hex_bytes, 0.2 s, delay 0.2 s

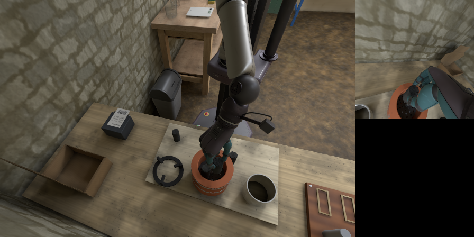R 77 535 207, 13 97 -21, -85 0 -52, 17, tips 15 24 124, 15 67 125, 7 45 63, -10 43 56, -22 42 51. Camera 1600, -8 81 58, 100 10 0

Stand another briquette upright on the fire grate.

7C5801914800800800FAD800800800800800800800800800800800800800800800
